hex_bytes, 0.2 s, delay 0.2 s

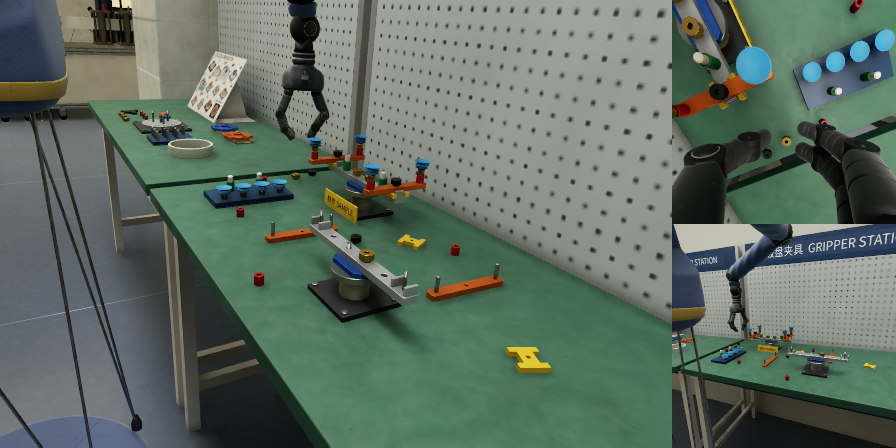R -76 289 1353, 0 100 -1, -100 0 -6, 31, tips 0 -27 176, 15 27 178, -15 26 178. Base. Camera 446, 2 38 92, 100 -6 0

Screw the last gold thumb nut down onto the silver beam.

6DD80D9638128006E1CA8800800800800800800800800800800800800
